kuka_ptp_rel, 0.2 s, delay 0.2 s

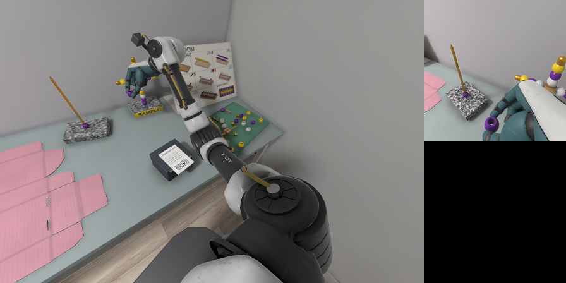R joints 60 27 88 54 -96 28, 646 -284 212, 2 59 -80, 100 -3 0, 11, tips 15 27 125, 15 63 126, 7 44 69, -10 41 61, -22 40 55. Torso joints 222. Base. Head -51 43. Camera 117 -69 534, 35 -57 -75, -77 -63 12

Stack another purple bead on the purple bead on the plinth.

PTP_REL {A1 4.88, A2 -6.71, A3 -6.18, A4 -9.64, A5 2.21, A6 1.18}
GRIP(7.3)
SET_index({index_x 0.0, index_y 0.9, index_z 0.9})
SET_little({little_x 0.0, little_y 0.0, little_z 1.9})
